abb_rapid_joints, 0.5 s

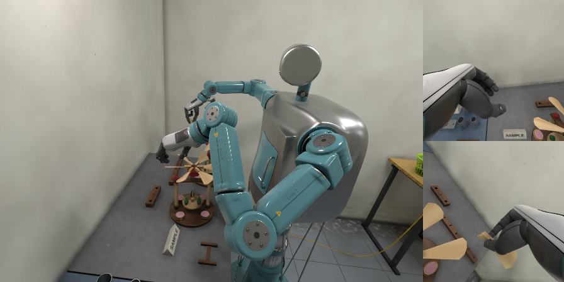R joints 90 94 -88 110 83 -53 11, 427 -465 316, 0 -1 -100, 99 14 0, 0, tips 15 36 124, 16 56 126, 7 45 63. L joints 61 35 -34 128 49 -104 83, 461 130 428, 11 -45 -88, -97 -24 0, 31, tips 15 -23 125, 22 -69 125, 4 -70 125. Torso joints 416. Base. Camera 395 729 784, -7 -89 -44, -100 4 7
T_ROB_R: MoveAbsJ [90.2,93.6,-87.9,110.1,83.0,-52.8,10.8], vmax, fine, tool0;
T_ROB_R: g_MoveTo 0.0;
T_ROB_R: Set_thumb [15.0,35.9,124.1];
T_ROB_R: Set_index [16.0,55.9,125.6];
T_ROB_R: Set_middle [6.7,44.7,62.8];
T_ROB_L: MoveAbsJ [61.3,35.0,-33.6,128.3,49.3,-104.4,82.7], vmax, fine, tool0;
T_ROB_L: g_MoveTo 31.4;
T_ROB_L: Set_thumb [15.1,-23.2,124.6];
T_ROB_L: Set_index [21.5,-69.5,125.0];
T_ROB_L: Set_middle [4.3,-69.8,125.2];
Set_torso [415.9];
Set_base [0.0,0.0,0.0];

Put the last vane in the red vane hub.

T_ROB_R: MoveAbsJ [90.2,93.4,-87.9,109.8,83.0,-52.8,10.7], vmax, fine, tool0;
T_ROB_R: g_MoveTo 0.3;
T_ROB_R: Set_thumb [16.0,45.7,120.6];
T_ROB_R: Set_index [17.5,45.1,121.9];
T_ROB_R: Set_middle [6.7,44.7,62.7];
T_ROB_L: MoveAbsJ [61.3,34.9,-33.7,128.1,49.2,-104.3,82.7], vmax, fine, tool0;
T_ROB_L: g_MoveTo 31.9;
T_ROB_L: Set_thumb [15.2,-22.6,124.6];
T_ROB_L: Set_index [21.5,-70.0,125.0];
Set_base [-42.6,131.0,-5.0];
